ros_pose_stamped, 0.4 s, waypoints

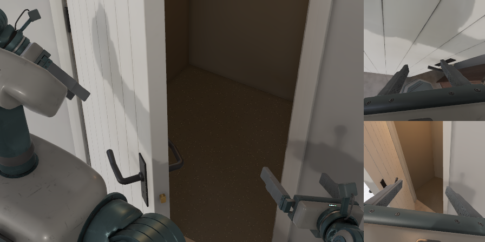R 468 -339 1135, 66 70 -28, 64 -72 -29, 128. L 424 222 1150, 32 -61 -72, -33 -79 52, 94. Camera -375 -600 2026, 64 41 -65, 54 -84 0
right_pose: {position: {x: 0.4684, y: -0.3394, z: 1.1347}, orientation: {x: -0.773, y: -0.202, z: -0.510, w: 0.319}}
right_gripper: {position: 0.1280}
left_pose: {position: {x: 0.4243, y: 0.2215, z: 1.1504}, orientation: {x: 0.921, y: -0.109, z: 0.209, w: 0.309}}
left_gripper: {position: 0.0940}

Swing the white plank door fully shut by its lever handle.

right_pose: {position: {x: 0.4683, y: -0.3392, z: 1.1345}, orientation: {x: -0.773, y: -0.202, z: -0.511, w: 0.319}}
left_pose: {position: {x: 0.4050, y: 0.2056, z: 1.1084}, orientation: {x: 0.908, y: -0.008, z: 0.118, w: 0.402}}
left_gripper: {position: 0.0730}
